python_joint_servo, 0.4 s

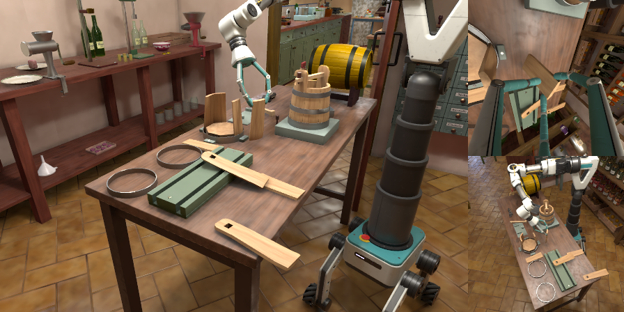R joints 90 95 -106 114 117 -59 -70, 402 -395 166, 13 56 -82, 18 80 58, 40, tips 0 -19 197, 29 9 199, -28 10 199. Torso joints 456. Base. Camera 1208 361 517, -61 -66 -45, -73 68 0
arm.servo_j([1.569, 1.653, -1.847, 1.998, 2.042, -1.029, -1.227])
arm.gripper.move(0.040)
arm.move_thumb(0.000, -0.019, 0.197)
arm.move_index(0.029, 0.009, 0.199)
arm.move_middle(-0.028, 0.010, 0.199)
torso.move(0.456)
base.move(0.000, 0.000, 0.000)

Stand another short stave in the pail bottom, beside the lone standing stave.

arm.servo_j([1.584, 1.621, -1.790, 1.835, 2.096, -1.022, -1.133])
arm.gripper.move(0.025)
arm.move_thumb(0.000, -0.020, 0.196)
arm.move_index(0.014, 0.008, 0.195)
arm.move_middle(-0.013, 0.008, 0.196)
